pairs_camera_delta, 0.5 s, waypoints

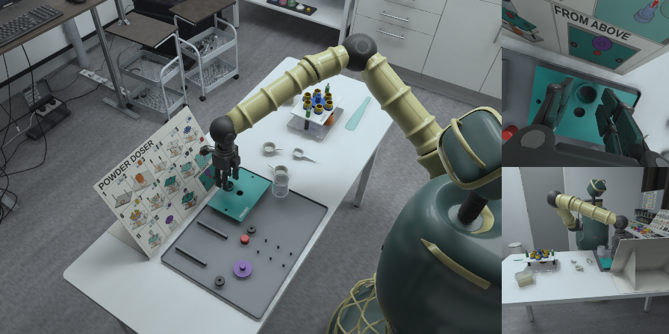R -82 42 1455, 0 66 75, 53 -64 56, 48. Base. Camera 1185, -1 -67 -75

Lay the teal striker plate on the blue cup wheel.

position x=+1 y=+17 z=+21 rotation rx=+0.0 ry=-0.1 rz=+0.0 | base forward=+0 left=+0 turn_left=+0.0
